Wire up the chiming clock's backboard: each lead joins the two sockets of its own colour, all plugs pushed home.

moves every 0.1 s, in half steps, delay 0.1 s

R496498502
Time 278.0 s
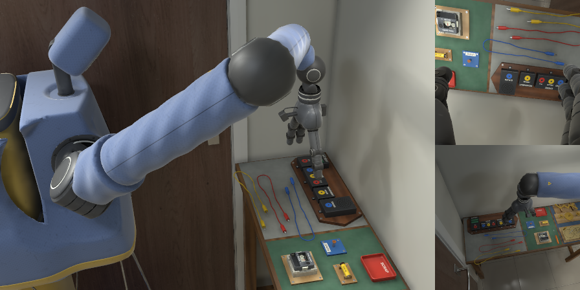C533 R551705561500600500477500597152t500408677i515590678m485590678e510592461

hold
R499496502
R499496502
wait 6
R496496502
R496490502e503496500
R499482502e503488500
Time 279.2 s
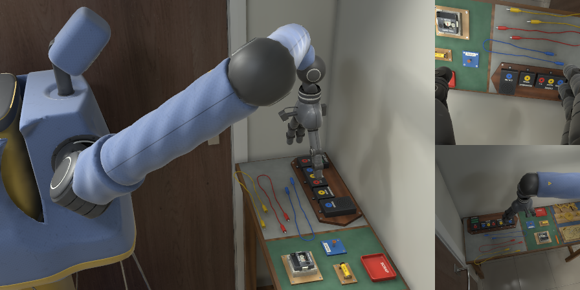C533 R551704561500600500477500597152t500408677i515590678m485590678e510591461

R499474502e504480498
R496468502e504474498
R496460502e504466498
R496454502e503462500
R498450503e501460498
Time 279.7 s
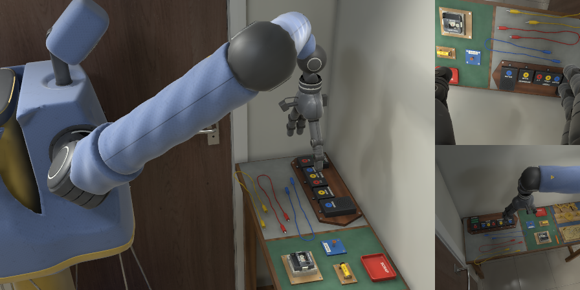C533 R551694561500600500477500597152t500408677i515590678m485590678e510582461

R499446502e498460499
R497452500e501462498
R496456502e503462500
R498456503e503462500
R499460502e504466498
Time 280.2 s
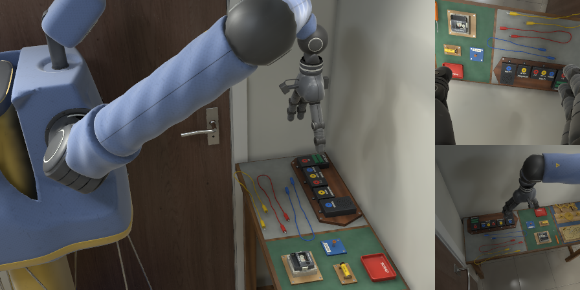C533 R551682561500600500477500597152t500408677i515590678m485590678e510570461

R497460500e504466498
R496460502e504466498
R496456502e503464500
R496458502e503464500
R498460503e504464498
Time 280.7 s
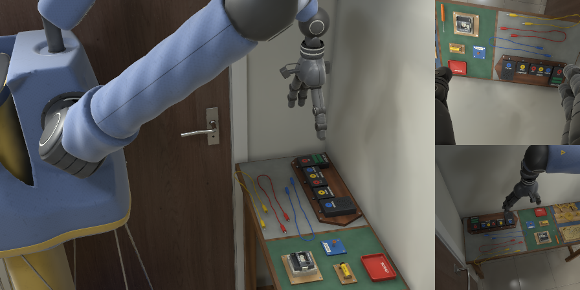C533 R551671561500600500477500597152t500408677i515590678m485590678e510559461

R499458502e504464498
R497456500e504464498
R496454502e501462498
R496456502e503464500
R496458502e504464498
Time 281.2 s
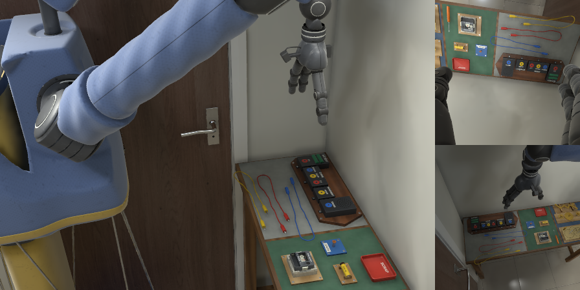C533 R551659561500600500477500597152t500408677i515590678m485590678e510548461

R498458503e504462498
R498456503e503462500
R496456502e503462500
R496456502e504464498
R496456502e504464498
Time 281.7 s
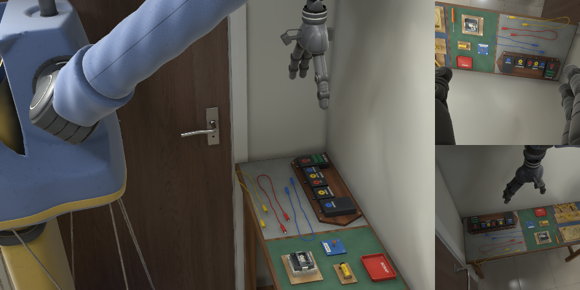C533 R551648561500600500477500597152t500408677i515590678m485590678e510536461

R496456502e503464500
R499458502e503464500
R499456502e503464500
R496458502e504464498
R496458502e504464498
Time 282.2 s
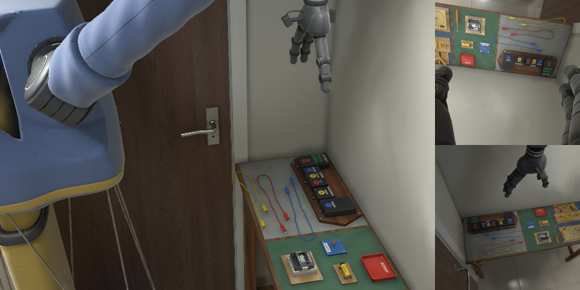C533 R551637561500600500477500597152t500408677i515590678m485590678e510525461

R496456502e503462500
R496456502e503462500
R496456502e504464498
R498460503e506466499
R498468503e507468501
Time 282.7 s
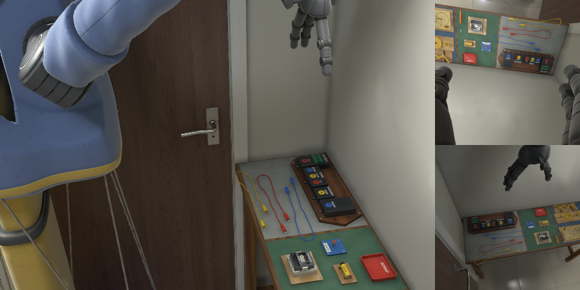C533 R551625561500600500477500597152t500408677i515590678m485590678e510514461

R496476502e506476499
R496482502e504486498
hold
hold
hold
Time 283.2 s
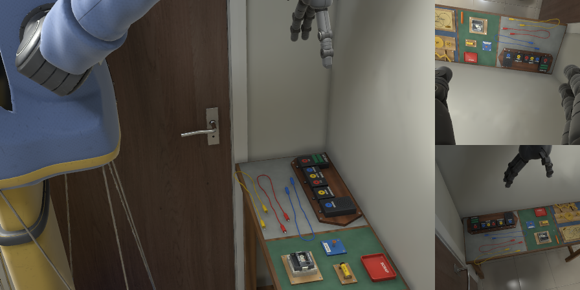C533 R551622561500600500477500597152t500408677i515590678m485590678e510510461

hold
B499500500
B492500502
B480499505
R489492501 B468498508
B458497510
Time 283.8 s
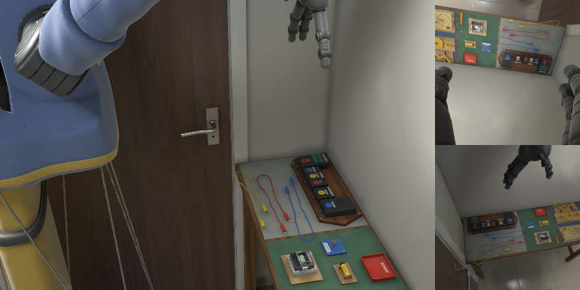C533 R547623561499600500476500597152t500408677i515590678m485590678e503509460

B450496512
B443496514
B439496515
B437495515
B438495515
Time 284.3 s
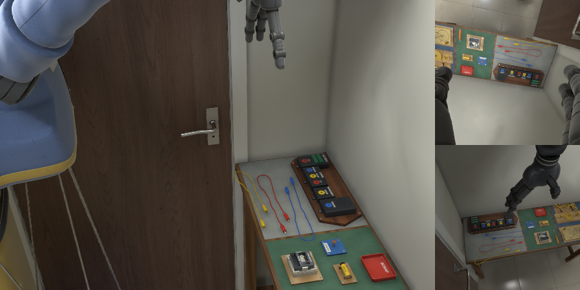C533 R516622560500600500471500596152t500408677i515590678m485590678e478509458

B442496514
B448497512
B455497510
B465497508
B477498506
